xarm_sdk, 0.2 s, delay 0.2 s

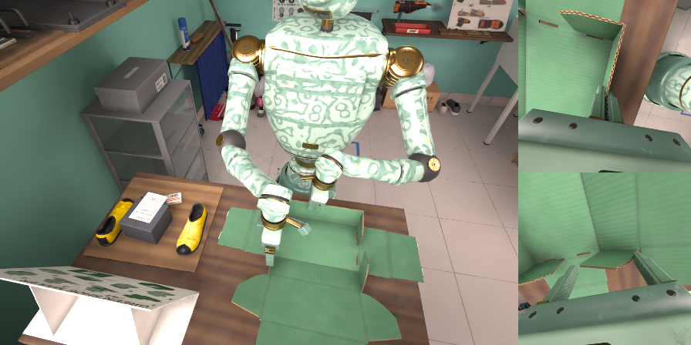R 556 -67 81, 0 0 -100, 100 2 0, 97. L 378 28 73, -2 -18 -98, -100 -1 3, 3. Base. Camera 1017 1 838, -70 -16 -70, -21 98 -1
right.set_servo_cartesian([555.5, -66.8, 81.0, 179.8, 0.1, 90.9])
right.set_gripper_position(749)
left.set_servo_cartesian([378.2, 27.6, 73.0, 178.5, -10.3, -89.3])
left.set_gripper_position(20)
base.move(0.0, 0.0, 0.0)

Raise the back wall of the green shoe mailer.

right.set_servo_cartesian([516.5, -67.2, 100.8, 182.9, -0.2, 91.0])
right.set_gripper_position(740)
left.set_servo_cartesian([381.1, 27.8, 73.2, 179.0, -10.3, -88.4])
left.set_gripper_position(0)
base.move(0.0, 0.2, 0.0)
